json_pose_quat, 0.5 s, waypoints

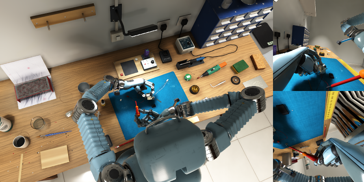R 331 -31 145, 73 66 17, -43 64 -63, 14, tips 16 72 126, 25 103 127, 7 104 127, -10 65 57, -22 62 51. L 444 -136 52, -72 -28 -63, -19 96 -20, 16, tips 14 -73 127, 27 -104 127, 8 -107 127, -9 -64 58, -22 -62 51. Camera 100 156 1187, 32 -19 -93, -34 -94 8
{"right": {"position": [0.331, -0.031, 0.145], "rotation": [0.766, -0.423, 0.484, 0.017], "gripper": 0.014, "thumb": [0.016, 0.072, 0.126], "index": [0.025, 0.103, 0.127], "middle": [0.007, 0.104, 0.127], "ring": [-0.010, 0.065, 0.057], "little": [-0.022, 0.062, 0.051]}, "left": {"position": [0.444, -0.136, 0.052], "rotation": [0.406, 0.047, -0.903, 0.134], "gripper": 0.016, "thumb": [0.014, -0.073, 0.127], "index": [0.027, -0.104, 0.127], "middle": [0.008, -0.107, 0.127], "ring": [-0.009, -0.064, 0.058], "little": [-0.022, -0.062, 0.051]}}

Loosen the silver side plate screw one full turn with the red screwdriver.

{"right": {"position": [0.310, -0.064, 0.167], "rotation": [0.758, -0.435, 0.483, 0.048], "gripper": 0.001, "thumb": [0.017, 0.087, 0.121], "index": [0.023, 0.093, 0.124], "middle": [0.006, 0.095, 0.124], "little": [-0.021, 0.062, 0.051]}, "left": {"position": [0.441, -0.136, 0.049], "rotation": [0.385, 0.055, -0.910, 0.144], "gripper": 0.001, "thumb": [0.017, -0.088, 0.121], "index": [0.025, -0.094, 0.125], "middle": [0.007, -0.095, 0.125], "ring": [-0.010, -0.064, 0.058], "little": [-0.021, -0.062, 0.051]}}
